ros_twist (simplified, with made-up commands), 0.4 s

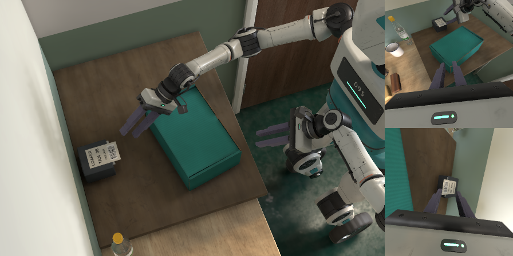R 780 -271 146, 77 11 -62, 63 -7 77, 46. L 438 -35 227, 60 -43 -68, -51 -85 9, 24. Base. Camera 940 517 1722, -20 -40 -89, -90 44 0

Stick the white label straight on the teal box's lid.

right_twist: {linear: {x: 0.005, y: 0.001, z: -0.003}, angular: {x: -0.01, y: 0.00, z: -0.02}}
right_gripper: {position: 0.046}
left_twist: {linear: {x: 0.000, y: 0.000, z: 0.000}, angular: {x: 0.00, y: 0.00, z: 0.00}}
left_gripper: {position: 0.024}
cmd_vel: {linear: {x: 0.000, y: 0.000}, angular: {z: 0.000}}
